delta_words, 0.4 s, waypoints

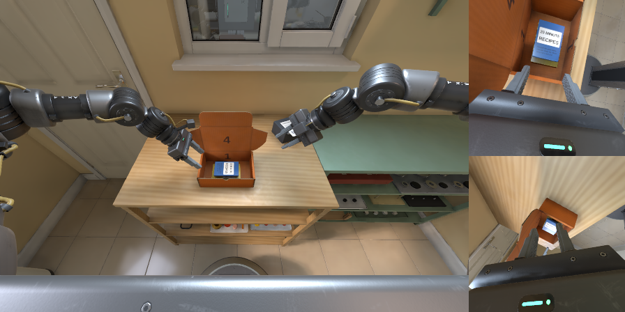R 177 404 412, -54 82 20, 43 47 -77, 36. L -138 478 389, 54 84 0, 0 0 -100, 66. Base. Head 0 50. Camera 599, 0 77 64, 100 0 0

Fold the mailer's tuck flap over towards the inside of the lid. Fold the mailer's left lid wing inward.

R left 15 up 44 away 25 tipnear 29 cw 16 tipleft 25 open 4 L left 102 up 14 away 7 tipright 18 close 8 B500500500 E501500
